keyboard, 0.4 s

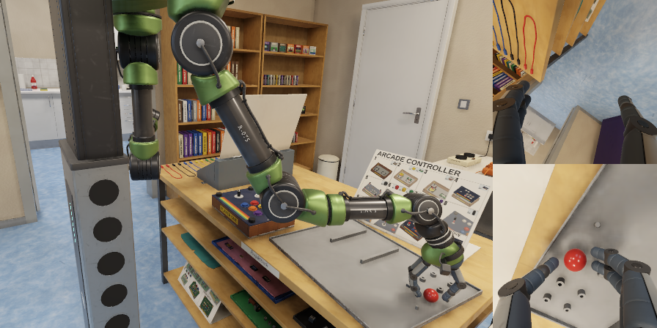R 502 535 676, -1 100 0, -94 0 35, 48, tips 0 -33 146, 12 32 147, -12 32 147. L -484 424 1405, -17 83 53, -50 39 -78, 126, tips 0 75 145, 12 -74 147, -12 -74 147. Base. Camera 1366, 1 29 96, 100 -4 0

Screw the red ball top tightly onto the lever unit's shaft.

R> f1 x12 thumb 0 8 0 index 0 -8 0 middle 0 -9 0
